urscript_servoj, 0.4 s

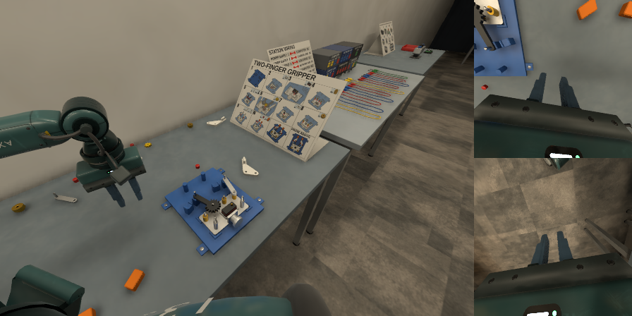R joints 95 85 -83 127 -83 99 -109, 329 -350 170, 0 0 -100, 48 88 0, 18. L joints 92 89 -92 130 -89 90 -91, 315 354 113, -1 -1 -100, -74 67 0, 28. Torso joints 346. Base. Head 17 40. Camera 111 25 483, 73 22 -65, 29 -96 0
servoj([1.6529, 1.4757, -1.4467, 2.2107, -1.4413, 1.7354, -1.8940]) # right
rq_move(214) # right
servoj([1.6048, 1.5462, -1.6029, 2.2643, -1.5572, 1.5718, -1.5837]) # left
rq_move(191) # left
set_torso([0.346])
set_base([0.000, 0.000, 0.0000])
set_head([0.2962, 0.7009])

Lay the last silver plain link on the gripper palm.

servoj([1.6529, 1.4748, -1.4468, 2.2109, -1.4419, 1.7361, -1.8932]) # right
servoj([1.5579, 1.7152, -1.5639, 2.0209, -1.5679, 1.5741, -1.6623]) # left
set_base([0.000, 0.000, 0.0002])
set_head([0.2935, 0.7009])
